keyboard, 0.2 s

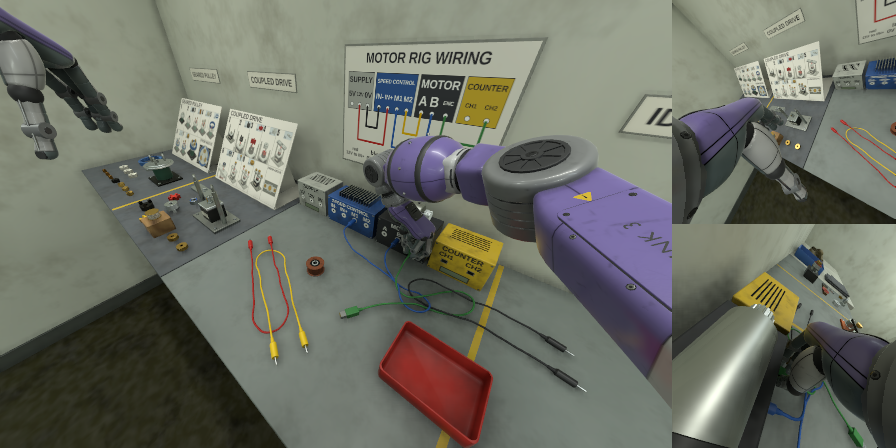R 191 396 422, 0 100 0, 72 0 -69, 8, tips 13 35 124, 24 60 125, 6 56 125, -10 43 56. L -327 80 306, 0 100 0, 18 0 -98, 96, tips 15 12 123, 21 -106 124, 4 -106 125, -13 -107 122. Base. Camera 444, 0 59 81, 100 0 0

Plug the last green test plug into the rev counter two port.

R> a3 s5 x8 thumb 0 -7 3 index 1 4 1 middle 1 3 2
